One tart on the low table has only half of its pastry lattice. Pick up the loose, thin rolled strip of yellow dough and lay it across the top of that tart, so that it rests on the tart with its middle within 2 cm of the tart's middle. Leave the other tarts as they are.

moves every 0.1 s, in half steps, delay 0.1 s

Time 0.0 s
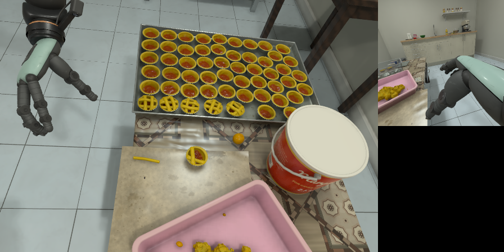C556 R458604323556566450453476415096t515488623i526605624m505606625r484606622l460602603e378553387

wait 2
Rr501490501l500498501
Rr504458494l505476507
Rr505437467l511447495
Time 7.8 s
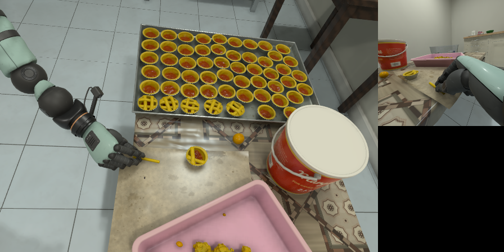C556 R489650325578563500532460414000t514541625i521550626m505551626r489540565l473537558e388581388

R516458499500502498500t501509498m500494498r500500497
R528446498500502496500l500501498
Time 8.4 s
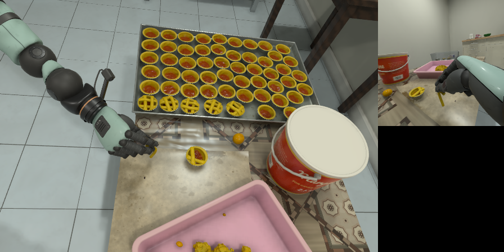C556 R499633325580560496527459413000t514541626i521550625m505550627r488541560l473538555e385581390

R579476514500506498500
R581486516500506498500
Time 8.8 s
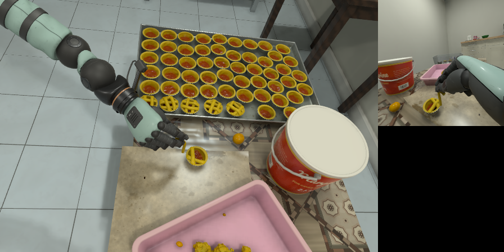C556 R516628328581558492521458412000t514541626i521550625m505550627r488541560l473538555e396581385

R582500492
R569502483
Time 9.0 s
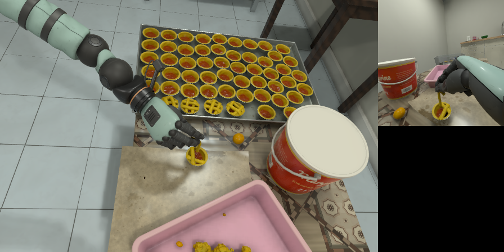C556 R526628328581557491519458411000t514541626i521550625m505550627r488541560l473538555e406579383

R551504480
R527504488
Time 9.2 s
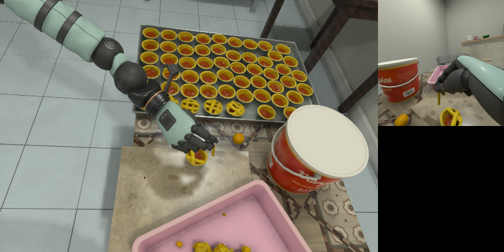C556 R533628326581557491519458411000t514541626i521550625m505550627r488541560l473538555e415577381

R510502495
hold
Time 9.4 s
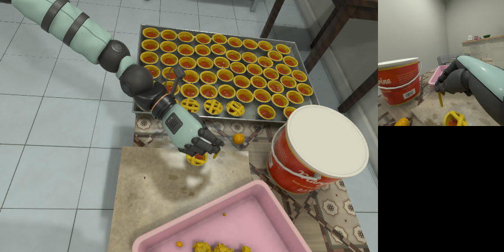C556 R536628325581557491519458411000t514541626i521550625m505550627r488541560l473538555e420575379

hold
hold
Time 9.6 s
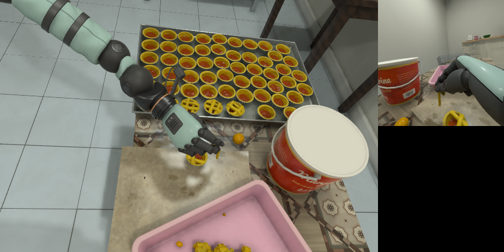C556 R535629325581558491519458411000t514541626i521550625m505550627r488541560l473538555e420575379

hold
hold
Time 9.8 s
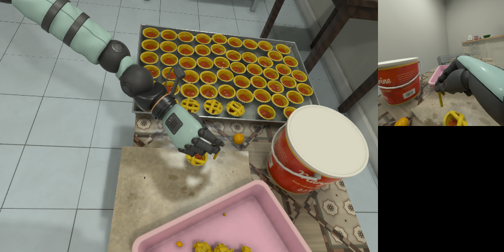C556 R536628325581558491519458411000t514541626i521550625m505550627r488541560l473538555e420575379

hold
hold
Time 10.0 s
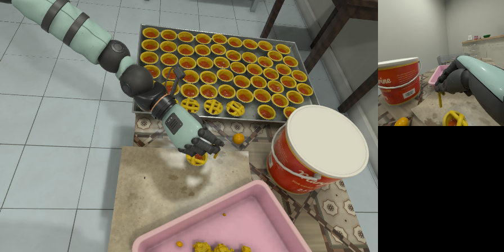C556 R535629325581558491519458411000t514541626i521550625m505550627r488541560l473538555e420575379

hold
hold
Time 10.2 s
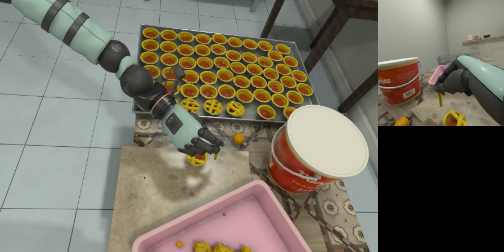C556 R535629325581558491519458411000t514541626i521550625m505550627r488541560l473538555e420575379

hold
hold
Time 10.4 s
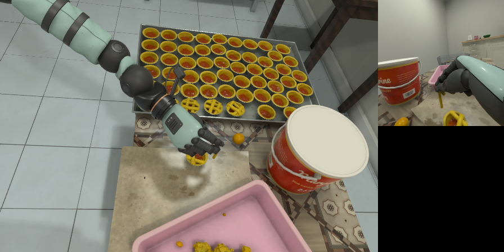C556 R535629325581558491519458411000t514541626i521550625m505550627r488541560l473538555e420575379

hold
R498510500
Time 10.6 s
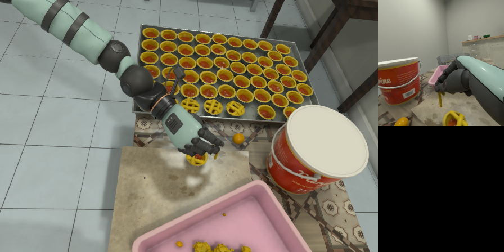C556 R535629325581558491519458411000t514541626i521550625m505550627r488541560l473538555e420575379

R494520500
R488524503
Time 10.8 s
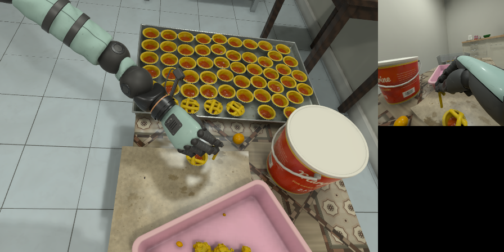C556 R535630325581558491519458411000t514541626i521550625m505550627r488541560l473538555e420575379

R480522505
R472520508
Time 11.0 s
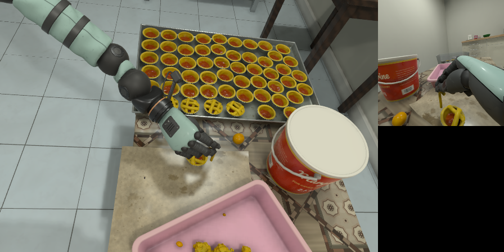C556 R534633325581558491519458411000t514541626i521550625m505550627r488541560l473538555e421575379

R469518510
R471518510
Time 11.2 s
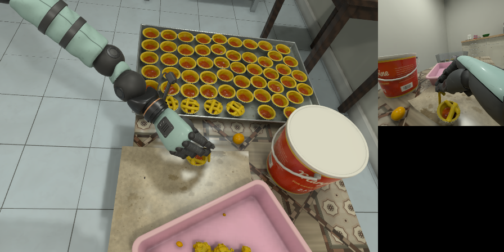C556 R530635326581558491519458411000t514541626i521550625m505550627r488541560l473538555e419576379

R474518508
R474522508
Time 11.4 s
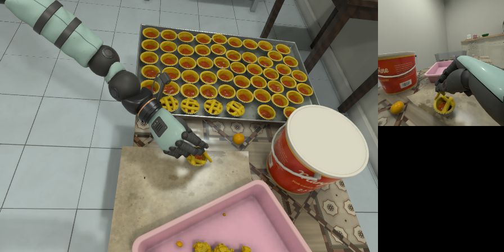C556 R527637327581558491519458411000t514541626i521550625m505550627r488541560l473538555e416577380

R476524508
R480522507
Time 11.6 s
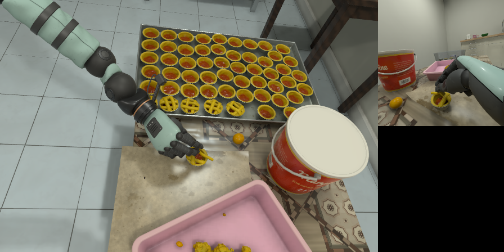C556 R524639328581558491519458411000t514541626i521550625m505550627r488541560l473538555e415577381

R486518505
R490512503
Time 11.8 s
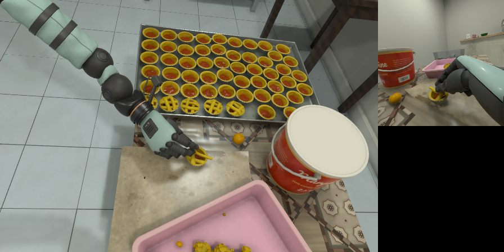C556 R522642329581558491519458411000t514541626i521550625m505550627r488541560l473538555e414577381

R494508500
R498504500
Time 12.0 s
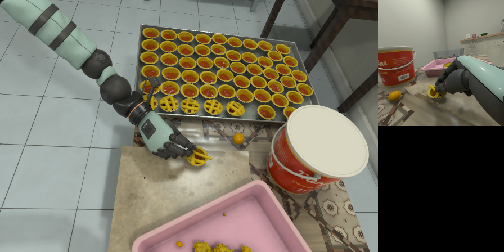C556 R521643329581558491519458411000t514541626i521550625m505550627r488541560l473538555e414577381

hold
hold
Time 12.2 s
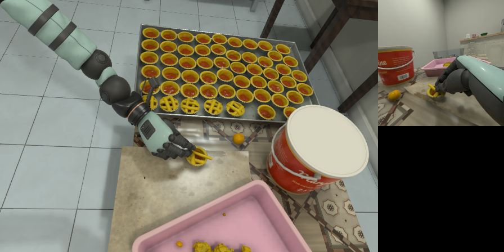C556 R521643329581558491519458411000t514541626i521550625m505550627r488541560l473538555e414577381

hold
R498498500i500495498
R498496500t501505498i500498500m500499498r500499501l500500501
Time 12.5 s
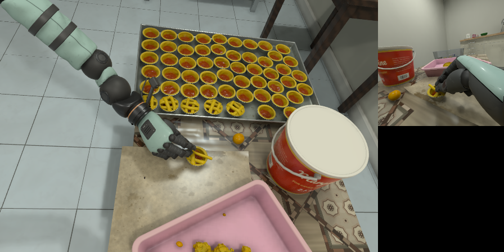C556 R521643329581558491519458411000t514541626i521550625m505550627r488541560l473538555e414577381

R498490500t501497499i501506501m500506499r500499504l500499503
R496482502t501492499i501511501m500511499r500499505l500499504
